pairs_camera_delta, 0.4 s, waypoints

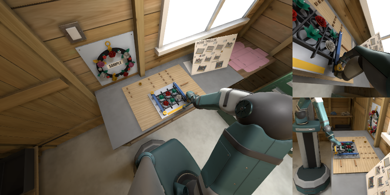R 348 20 794, 28 42 86, -5 -89 46, 21, tips 15 28 124, 23 64 125, 6 64 125. Base. Head 63 63. Camera 1585, 0 -46 -89

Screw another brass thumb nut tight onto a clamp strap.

position x=+2 y=-1 z=+1 rotation rx=+0.5 ry=-2.7 rz=+16.5 grip=-16 thumb thumb_x=+5 thumb_y=+40 thumb_z=-19 index index_x=-3 index_y=-21 index_z=-8 middle middle_x=+0 middle_y=-19 middle_z=-9 | base forward=+0 left=+0 turn_left=+0.0
